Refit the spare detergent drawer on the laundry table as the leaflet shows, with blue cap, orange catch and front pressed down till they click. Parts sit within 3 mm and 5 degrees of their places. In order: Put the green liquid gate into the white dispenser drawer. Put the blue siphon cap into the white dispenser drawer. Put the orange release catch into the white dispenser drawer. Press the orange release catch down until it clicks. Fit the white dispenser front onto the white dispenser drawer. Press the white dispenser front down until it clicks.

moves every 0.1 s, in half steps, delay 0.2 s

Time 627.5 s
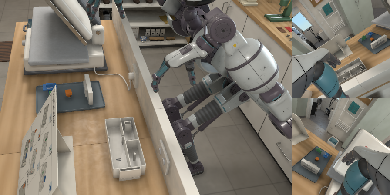C539 R470653582500600500404500473119t521486652i530630654m506630655e470627698 L541661476500600500596500527119t521514652i530370654m506370654e649681461

hold
R500496500 L500496500
R503484501e491506491 L503484501e486500494
R503470501e486502487 L503470501e480492492
R500458500e492488489 L500460500e483478493
R500450500e496480488 L500452500500500500500e479470491
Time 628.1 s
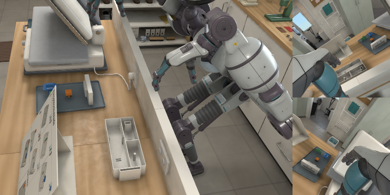C539 R470650582500600500404500473119t521486652i530630654m506630655e469627697 L541658476500600500596500527119t521514652i530370654m506370654e648681460

R502452499e499478489 L501452502e480470492
R502464499501500502500e499478494 L500462500e488472495
R500468500e500476496 L500468500e494470497
R500466500e501474497 L500466500e495468498
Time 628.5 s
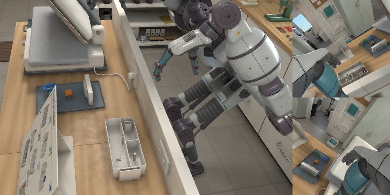C539 R470640582500600500404500473119t521486652i530630654m506630655e468623695 L541648477499600500596501527119t521514652i530370654m506370654e644676459

R500464500e502474499 L500466500e496468497
R500466500e502476499 L500466500e495470498
R500470500e500478500 L500470500e496474500
R500468500e500474500 L500468500e497470499
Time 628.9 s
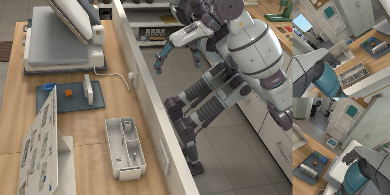C539 R470632582500600500404500473119t521486652i530630654m506630655e469618694 L541641476499600500596500527119t521514652i530370654m506370654e642669458

R500464500e502470499 L498462501e497466499
R500462500e502470499 L498460501e495464498
R498460501e501470497 L500460500e495464498
R497464499e502470499 L499462498e497466499
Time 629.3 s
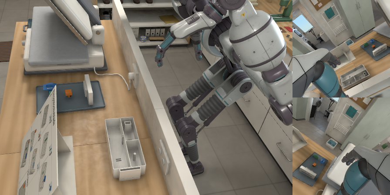C539 R470624582500600500404500473119t521486652i530630654m506630655e469612693 L541633476499600500596500527119t521514652i530370654m506370654e641662458

R499472498e500474500 L497472499e497472499
R499488498e497490499 L498486501e496486500
R497498499499500498500 L497498499e496498500
R497504499
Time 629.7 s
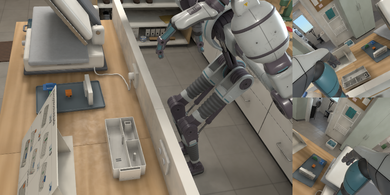C539 R470617582500600500404500473119t521486652i530630654m506630655e469605693 L541626476499600500596501527119t521514652i530370654m506370654e640655458

hold
hold
hold
L501498502 B497500496
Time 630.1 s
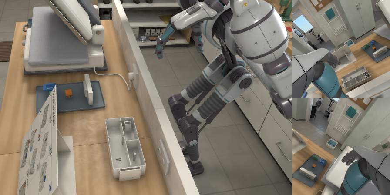C539 R469618582501600500404501473119t521486652i530630654m506630655e469605693 L540626476500600500596500527119t521514652i530370654m506370654e640655458

B489500483
B478501465
B468501451
B465501447
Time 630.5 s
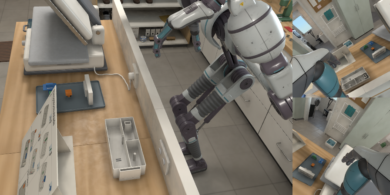C539 R470619587501600501403501477119t521486652i530630654m506630655e472605696 L537627479500600500597500523119t521514652i530370654m506370654e638655458

B469501453
L501500497500500500500 B479501468
hold
hold
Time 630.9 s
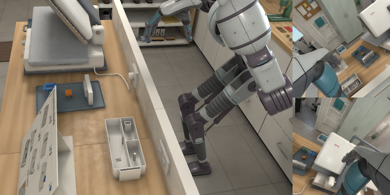C539 R481617613500600499400500491119t521486652i530630654m506630655e497605719 L532625496499600500600501509119t521514652i530370654m506370654e626654459

hold
hold
hold
hold
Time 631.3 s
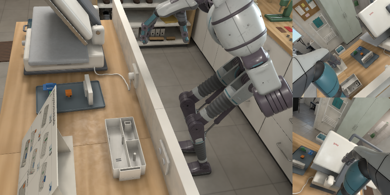C539 R479618612501600500400501492119t521486652i530630654m506630655e501605722 L529627495500600500600500508119t521514652i530370654m506370654e624654459

hold
hold
hold
hold
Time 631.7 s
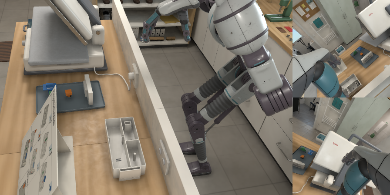C539 R481618613500600500400500492119t521486652i530630654m506630655e501605722 L531626496500600500600500508119t521514652i530370654m506370654e624654459

hold
hold
Le491506500
hold
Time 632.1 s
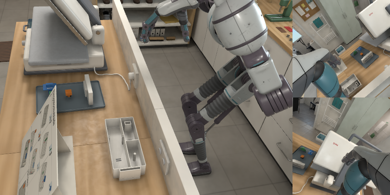C539 R481618613501600500400501492119t521486652i530630654m506630655e501605722 L530626496500600500600500508119t521514652i530370654m506370654e624654459

Le487508500
hold
Le488510499
hold
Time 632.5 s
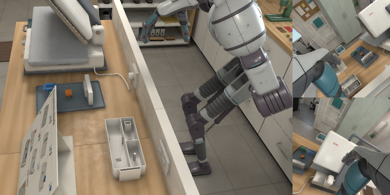C539 R480618613501600500400501492119t521486652i530630654m506630655e501605722 L530626496500600500600500508119t521514652i530370654m506370654e622656459

Le487508500
hold
Le487510500
hold
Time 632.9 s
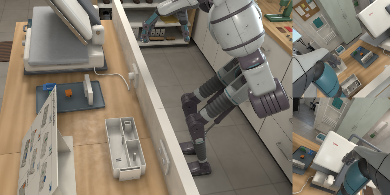C539 R481618613500600500400500492119t521486652i530630654m506630655e501605722 L530626496500600500600500508119t521514652i530370654m506370654e620658459

Le487510500
Le480512501
Le480512501
Le480512501
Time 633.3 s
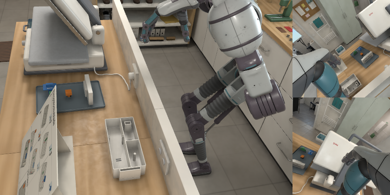C539 R481618613500600500400500492119t521486652i530630654m506630655e501605722 L530626496500600500600500508119t521514652i530370654m506370654e617659459

Le479512502
L498500501e479512502
Le479512502
Le479514502
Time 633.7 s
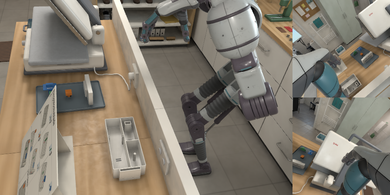C539 R480618613500600500400500492119t521486652i530630654m506630655e501605722 L530626496499600500600501508119t521514652i530370654m506370654e613662459

hold
hold
hold
L488498495500496500500t500499500i500501500m500501500e519478497
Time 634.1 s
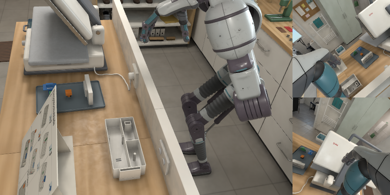C539 R480618613500600500400500492119t521486652i530630654m506630655e501605722 L530626496499600500600501508119t521514652i530370654m506370654e608665460

L471496488501490497500t500496501i500504501m500504500e530456493
L449492477501480497500t500493501i500507501m500508500e536430492
L427488469501474497500t500491501i500509501m500510500
L415486464501470497500t500490500i500510500m500511500
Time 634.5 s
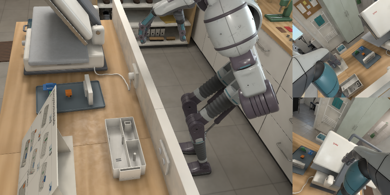C539 R481618613500600500400500492119t521486652i530630654m506630655e501605722 L526625494501600501599499513117t522511653i530373654m506373654e612660459

L412484463502468499500t500489500i500510500m500511500
L410484462503466501500t500490500i500510500m500510500
L407484461502466499500t500491501i500504500m500504500
L403486459500466500500t500499500i500499500e471370538
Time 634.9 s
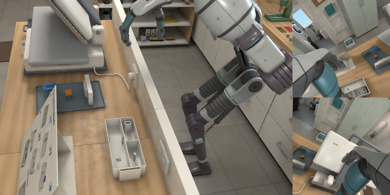C539 R481618613500600500400500492119t521486652i530630654m506630655e501605722 L508622486505600503593494535090t522498653i530387655m506387654e621630460

L403486459500464500500t500499500i500501500m500502500
L405486458502464499500t500493500i500506500m500504500
L406482460501466502500t501478499i500515500m500508499
L406484460500466500500t500501500i500499500m500501500
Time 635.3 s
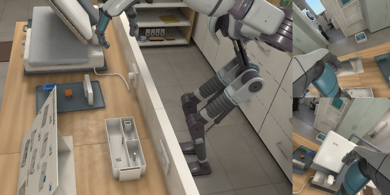C539 R481618613500600500400500492119t521486652i530630654m506630655e501605722 L487619478508600506581490558082t522493653i530390655m506390654e615599469

L406484460500466500500t499506500i500497500
L404484461500466500500t499512500i500493500m500496501
L404486461499466498500m500498500
L410486462501466497500
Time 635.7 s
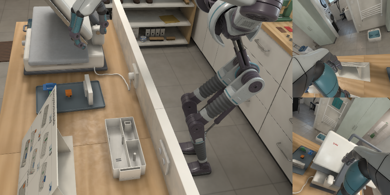C539 R481618613500600500400500492119t521486652i530630654m506630655e501605722 L467616469508599510563487576075t521489654i530393655m506393654e596581480

L416486466499468498500
L437490475497478499500
L460494485498486501500
L484496491
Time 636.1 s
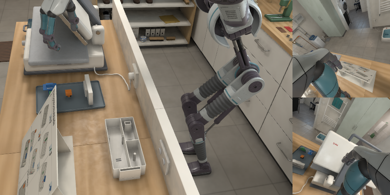C539 R480618613500600500400500492119t521486652i530630654m506630655e501605722 L448613461508599513543484589080t521492653i530392655m506391654e570575494

L497496495498498501500
L502498499
hold
hold
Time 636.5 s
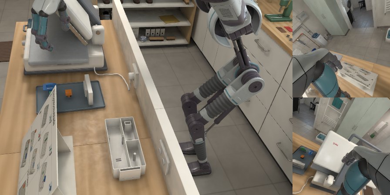C539 R481618613500600500400500492119t521486652i530630654m506630655e501605722 L444612459508599513539485591080t521492653i530392655m506391654e562576498

hold
hold
Le498518483
Le497532472
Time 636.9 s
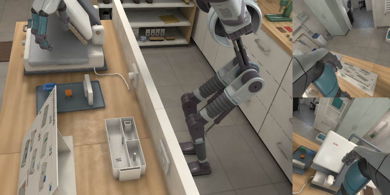C539 R480618613501600500400501492119t521486652i530630654m506630655e501605722 L444612460507599513539485591080t521492653i530392655m506391654e563576498

Le495534473
L499504498e493534479
Le491534480
Le491534480
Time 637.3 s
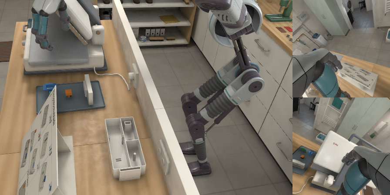C539 R481618613500600500400500492119t521486652i530630654m506630655e501605722 L444612459507599513539485591080t521492653i530392655m506391654e562581493

Le491532482
L502504499e492534484
Le489530488
L500502500502498499500
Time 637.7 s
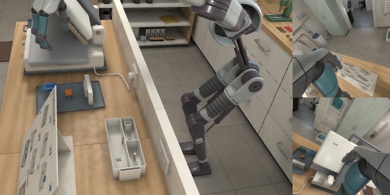C539 R481618613500600500400500492119t521486652i530630654m506630655e501605722 L444612460507599513539486591080t521492653i530392655m506391654e561588489

L498500501
hold
hold
hold
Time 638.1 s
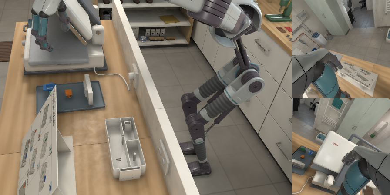C539 R480618613500600500400500492119t521486652i530630654m506630655e501605722 L444612459507599514538485591080t521492653i530392655m506391654e559592488

L495504512498506501500t500499500m500502500
L486510528496514502500t500495500i500503500m500505500
L474516553497522504500t500492500i500506500m500508500
L466522572497530506500t500490500i500509500m500510500
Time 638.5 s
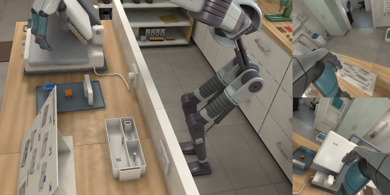C539 R481618613500600500400500492119t521486652i530630654m506630655e501605722 L443613461507599512541486590079t521492653i530392655m506392654e560592488

L462526586495534507500t500490500i500510500m500511500
L459528590495536507500t500490500i500510500m500511500e496514493
L459528588495538507500t500491500i500511500m500511500e491516496
L459530585495538507500t500491500i500511500m500511500e490512498
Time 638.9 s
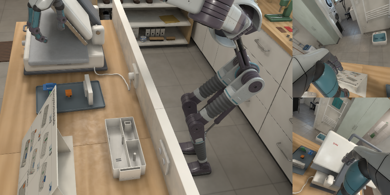C539 R481618613501600500400501492119t521486652i530630654m506630655e501605722 L436618477505600507561491579056t521480654i530403655m506405654e560593486

L459532585495536507500t500491500m500505500e488514499
L464538581497534506500t500497500i500506500m500504500
L471560565498528505500t500496500
L477580546499520503500t500495498i500507498m500503499
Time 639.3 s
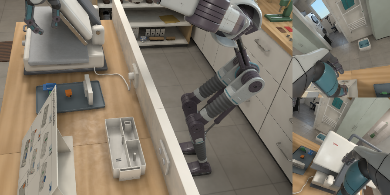C539 R481618613500600500400500492119t521486652i530630654m506630655e501605722 L427625496502600500581498559033t522469654i530415655m506416654e558596486

L483598532501514502500t500499500i500501500m500501500
L485606524501512502500t500499500i500499500
L489610522501510502500e495546482
L489610522503510501500
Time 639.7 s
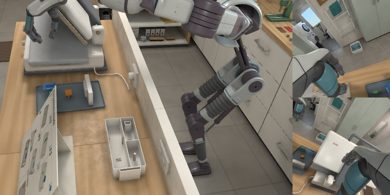C539 R481618613500600500400500492119t521486652i530630654m506630655e501605722 L422642506500600499588500547027t522466653i530419655m506418654e556601485

L489610522503510501500
L489608522500510500500
L490608524500510500500e488538495
L490608524501510502500e484544495
